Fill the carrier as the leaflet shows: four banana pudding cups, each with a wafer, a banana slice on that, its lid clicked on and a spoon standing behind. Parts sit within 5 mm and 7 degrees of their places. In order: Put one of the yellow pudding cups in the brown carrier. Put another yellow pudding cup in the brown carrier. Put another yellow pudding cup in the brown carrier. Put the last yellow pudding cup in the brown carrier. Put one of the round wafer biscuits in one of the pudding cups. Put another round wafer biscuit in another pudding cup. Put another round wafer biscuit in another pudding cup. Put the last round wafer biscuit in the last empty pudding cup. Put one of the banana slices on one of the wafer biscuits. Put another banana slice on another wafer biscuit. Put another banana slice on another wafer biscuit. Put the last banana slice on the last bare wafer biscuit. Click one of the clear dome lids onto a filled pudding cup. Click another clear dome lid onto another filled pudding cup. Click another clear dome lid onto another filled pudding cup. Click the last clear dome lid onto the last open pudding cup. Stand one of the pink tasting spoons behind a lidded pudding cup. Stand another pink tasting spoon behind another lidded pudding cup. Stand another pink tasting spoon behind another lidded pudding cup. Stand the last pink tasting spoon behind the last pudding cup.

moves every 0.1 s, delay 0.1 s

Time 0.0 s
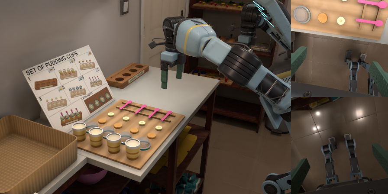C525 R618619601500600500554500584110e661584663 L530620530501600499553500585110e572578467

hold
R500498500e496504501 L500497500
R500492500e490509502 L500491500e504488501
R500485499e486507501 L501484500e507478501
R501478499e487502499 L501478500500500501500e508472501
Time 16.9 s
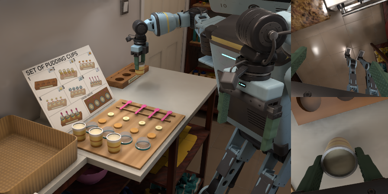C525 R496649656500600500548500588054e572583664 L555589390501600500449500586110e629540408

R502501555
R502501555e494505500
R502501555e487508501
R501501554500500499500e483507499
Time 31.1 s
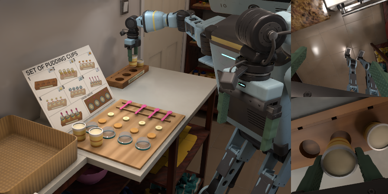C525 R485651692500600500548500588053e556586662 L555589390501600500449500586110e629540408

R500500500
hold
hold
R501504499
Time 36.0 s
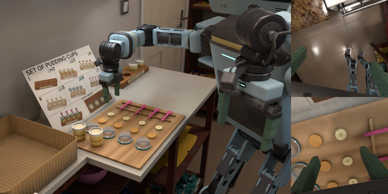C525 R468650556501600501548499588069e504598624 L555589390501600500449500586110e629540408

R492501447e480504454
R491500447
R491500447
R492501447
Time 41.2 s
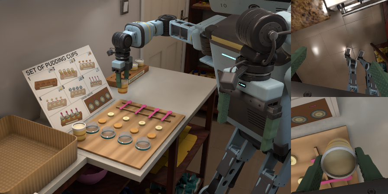C525 R477651600500600500548500588054e531590652 L555589390501600500449500586110e629540408

R505500556
R504499556
R503499556
R502500555
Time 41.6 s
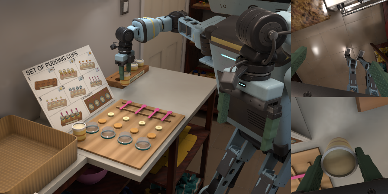C525 R478651627500600500548500588054e548586660 L555589390501600500449500586110e629540408

R501500555e517499505
R500499556
R499499556
R499500555501500499500
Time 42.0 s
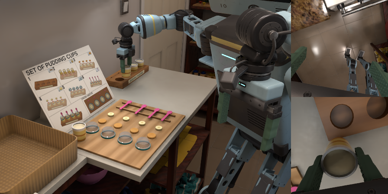C525 R478651649500600500548500588054e553585661 L555589390501600500449500586110e629540408

R498500552
R498500547
R499499535
R499499521
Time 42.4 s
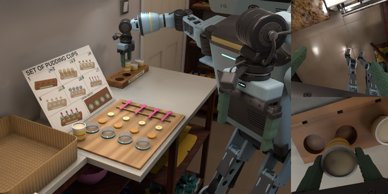C525 R476651671501600500548500588054e553585661 L555589390501600500449500586110e629540408

R499499509e498504500
hold
hold
hold
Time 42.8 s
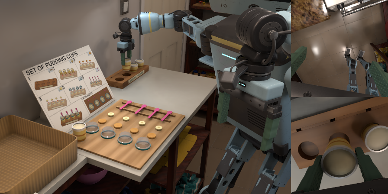C525 R476651675500600500548499588054e552586661 L555589390501600500449500586110e629540408

R500505500
R500511500
R501516499
R501519499
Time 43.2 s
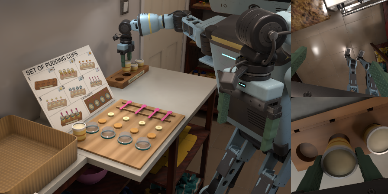C525 R476655674501600500548499588054e551587661 L555589390501600500449500586110e629540408

R500518500
R500516500
R501514500
R500511500
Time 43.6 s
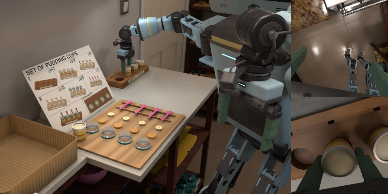C525 R476662674500600500548499588054e550587661 L555589390501600500449500586110e629540408

R500505500
R500501500
hold
hold
R500501500500500500510
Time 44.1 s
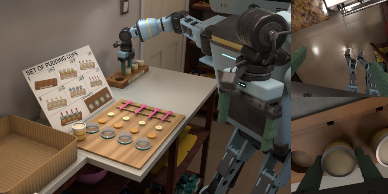C525 R476664674500600501548499588054e549588661 L555589390501600500449500586110e629540408

hold
hold
hold
R500496500
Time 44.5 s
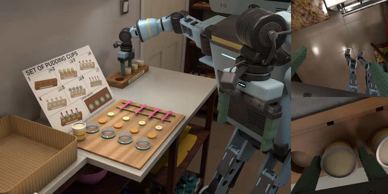C525 R476664674500600501548499588064e549588661 L555589390501600500449500586110e629540408

R500490500
R500481498500500500506
R499470494
R499471484
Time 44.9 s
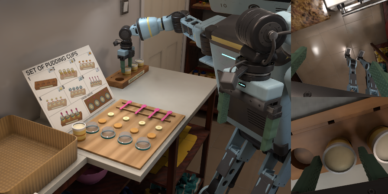C525 R476658674500600500548500588070e551586661 L555589390501600500449500586110e629540408

R498483467e505499501
R497494454e501501500
R496499449e497500499
R496500447e495502499
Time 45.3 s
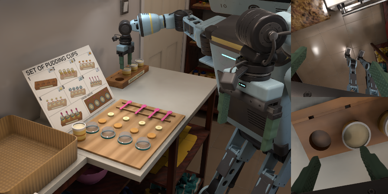C525 R476652661500600501548499588070e553586661 L555589390501600500449500586110e629540408

R496500446
R495500446
R494501447
R493500446
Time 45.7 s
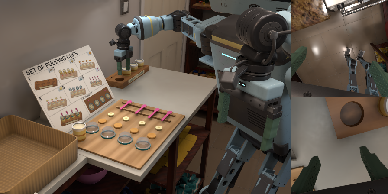C525 R475651638500600501548499588070e548586660 L555589390501600500449500586110e629540408

R492500446
R491500447
R491500447
R490500447499500501500
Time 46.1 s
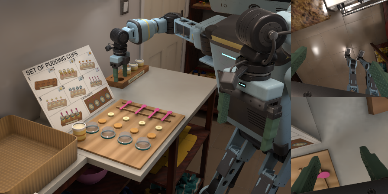C525 R472651611501600501548499588070e533590653 L555589390501600500449500586110e629540408

R489500447
R488500448
R487500448
R487500448
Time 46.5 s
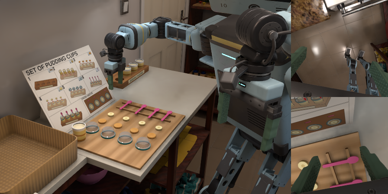C525 R468651588500600500548500588070e519594642 L555589390501600500449500586110e629540408

R486500448e466508465
R485500448e468505463
R484500449
R483500449
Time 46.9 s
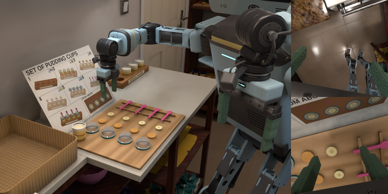C525 R463651568500600500548500588070e508597630 L555589390501600500449500586110e629540408

R482500449
R482500449
R481500450
R480500450e484499449
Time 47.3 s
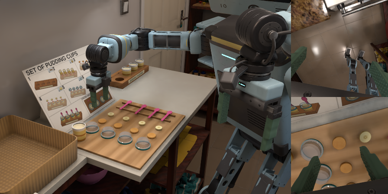C525 R456651545501600500548499588070e497599610 L555589390501600500449500586110e629540408

R479500450e488497446
R480500452e492498445
R480500455e496497445
R484501464
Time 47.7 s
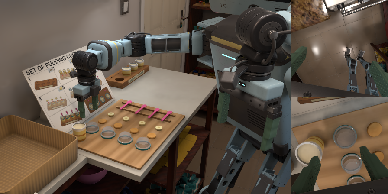C525 R447650521501600500548499588070e492599580 L555589390501600500449500586110e629540408

R489500476
R494500488
R497500496
hold
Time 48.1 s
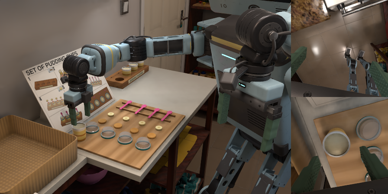C525 R443650511500600500548499588070e493598570 L555589390501600500449500586110e629540408

hold
hold
R497506502
R494512503
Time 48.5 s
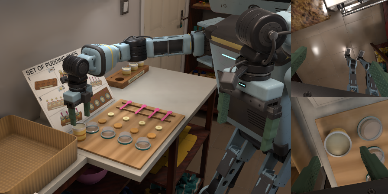C525 R442651511500600500548500588070e493598570 L555589390501600500449500586110e629540408

R494521503
R496526502
R498525501
R500517500
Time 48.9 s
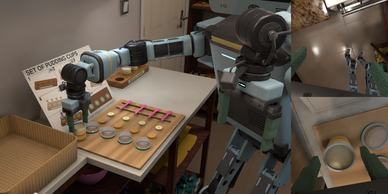C525 R440660512500600500548500588070e493602568 L555589390501600500449500586110e629540408

R500509500
hold
hold
R500500500500500500480
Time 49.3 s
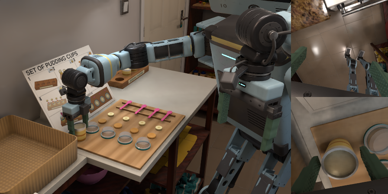C525 R440663512500600500548500588070e494604568 L555589390501600500449500586110e629540408

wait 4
R500500500500500500494
hold
hold
R500493500
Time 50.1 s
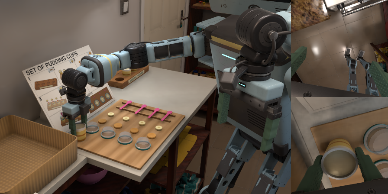C525 R440663512500600500548500588054e494604568 L555589390501600500449500586110e629540408

R501484501
R504472507
R509467516
R517475530e497489547
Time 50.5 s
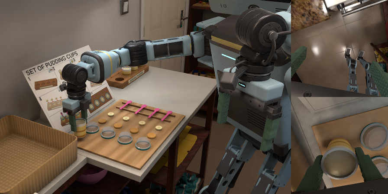C525 R441657513500600500548500588054e493602571 L555589390501600500449500586110e629540408

R525489542e502495560
R528497548e507500562
R528499549e512500559
R527501549e515500555
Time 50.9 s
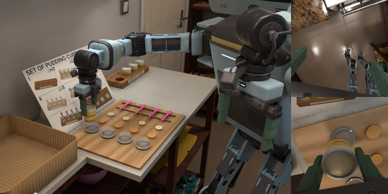C525 R451650533499600500548500588054e495599601 L555589390501600500449500586110e629540408

R525500550e519498553
R524500551e523497551
R523500551e526495548
R522501551
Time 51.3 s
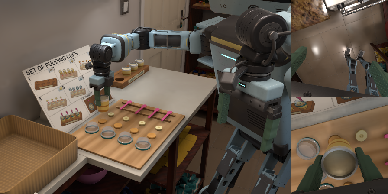C525 R461650555499600500548500588054e504598624 L555589390501600500449500586110e629540408

R521501552
R520500552
R518500553
R516499553
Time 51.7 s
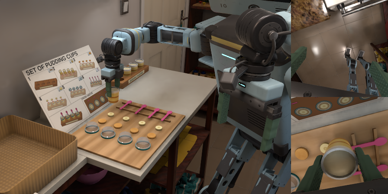C525 R469651575500600500548500588054e514596638 L555589390501600500449500586110e629540408

R514500554
R512500554
R510500554
R507499555
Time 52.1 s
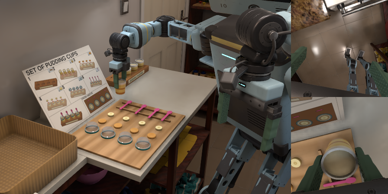C525 R474651599500600500548500588054e531591652 L555589390501600500449500586110e629540408

R504500555501500499500e530494514
R501500555e524497510
R497500555e519497507
R493500555e512496504
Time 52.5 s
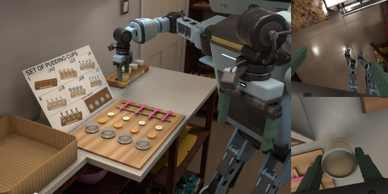C525 R475651626500600500548500588054e545587659 L555589390501600500449500586110e629540408

R490500554e506499502
R487499551e500502500
R486500545
R489500532
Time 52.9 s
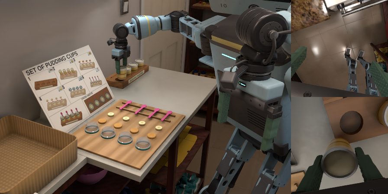C525 R471652647500600500548500588054e546587659 L555589390501600500449500586110e629540408

R493500520
R496500509
hold
hold
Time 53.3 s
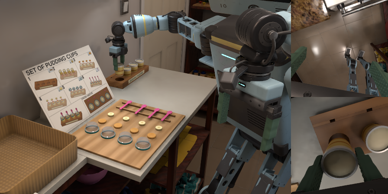C525 R467652657500600500548500588054e544588659 L555589390501600500449500586110e629540408

hold
R500504500
R501509499
R501514499
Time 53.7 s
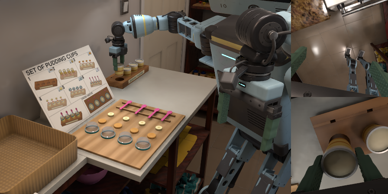C525 R467653657500600500548500588054e544588658 L555589390501600500449500586110e629540408

R501517500
R501518500
R500516500
R500513500
